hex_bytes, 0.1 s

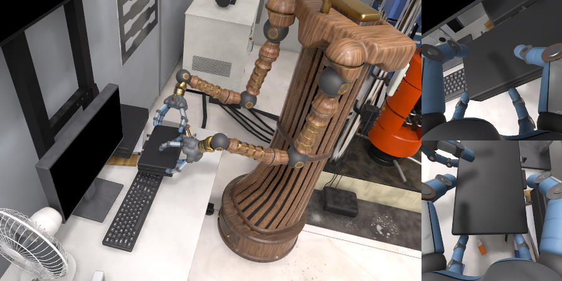R -95 1201 1400, -18 72 -67, -63 43 64, 168, tips 0 -94 179, 95 0 179, 1 93 179, -96 0 179. L -70 1205 1194, -78 59 20, 4 -28 96, 136, tips 0 69 179, 69 0 179, 0 -86 179, -71 0 179. Camera 1407, 7 67 74, 99 -10 0

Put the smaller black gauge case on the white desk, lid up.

81D73F8CC80080080037F8008008008008008008008008008008008007EE6EF7A680C8137EA626800800800800800800800800800800800800
